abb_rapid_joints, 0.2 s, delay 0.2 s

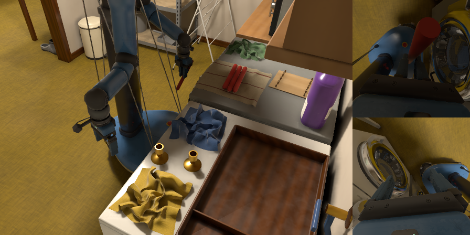R joints 74 -3 107 0 -104 -144, 172 -538 773, 0 0 -100, -94 35 0, 94. L joints -7 -41 108 0 -66 -99, 144 207 640, 0 0 -100, 96 -29 0, 20. Torso joints 656. Base. Camera 757 -1108 1610, -33 66 -67, 89 45 0
T_ROB_R: MoveAbsJ [74.0,-3.1,107.0,-0.1,-103.7,-143.6], vmax, fine, tool0;
T_ROB_R: g_MoveTo 93.5;
T_ROB_L: MoveAbsJ [-7.3,-41.5,108.0,0.1,-66.3,-99.5], vmax, fine, tool0;
T_ROB_L: g_MoveTo 19.9;
Set_torso [656.3];
Set_base [0.0,0.0,0.0];

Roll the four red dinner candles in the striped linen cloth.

T_ROB_R: MoveAbsJ [74.0,-3.2,106.1,-0.1,-102.7,-143.6], vmax, fine, tool0;
T_ROB_L: MoveAbsJ [-7.3,-41.0,106.6,0.1,-65.4,-99.5], vmax, fine, tool0;
T_ROB_L: g_MoveTo 14.2;
Set_torso [699.1];
Set_base [0.0,0.1,0.0];
